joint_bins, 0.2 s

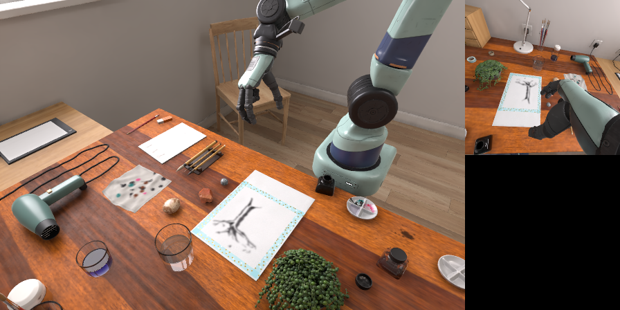R joints 68 -10 3 125 41 62 -56, 257 -195 244, 1 39 -92, 94 -32 -12, 76, tips 15 1 125, 23 92 126, 6 92 125, -10 40 67, -22 39 60. Camera 776 118 601, -59 -49 -64, -62 79 -3

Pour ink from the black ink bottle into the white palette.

125 134 121 143 135 139 93 201 128 128 128 128 128 128 128 128 128 128 128 128 128 128 128
